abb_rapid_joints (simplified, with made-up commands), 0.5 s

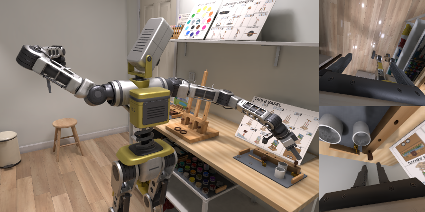R joints 108 122 80 59 -50 -55 -59, -498 -573 99, -46 -45 -76, 71 -71 0, 27. L joints -20 126 35 105 125 -90 32, 382 315 329, 0 0 -100, 0 -100 0, 110. Torso joints 465. Base. Camera -925 497 612, 80 -52 -29, -53 -85 3
T_ROB_R: MoveAbsJ [108.3,122.4,79.7,58.8,-50.2,-55.1,-59.3], v10, fine, tool0;
T_ROB_R: g_MoveTo 27.4;
T_ROB_L: MoveAbsJ [-20.1,126.4,34.6,105.1,125.1,-89.7,32.4], v10, fine, tool0;
T_ROB_L: g_MoveTo 110.0;
Set_torso [465.4];
Set_base [0.0,0.0,0.0];

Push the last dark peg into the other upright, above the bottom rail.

T_ROB_R: MoveAbsJ [110.8,124.3,80.0,55.6,-49.9,-52.1,-59.8], v60, fine, tool0;
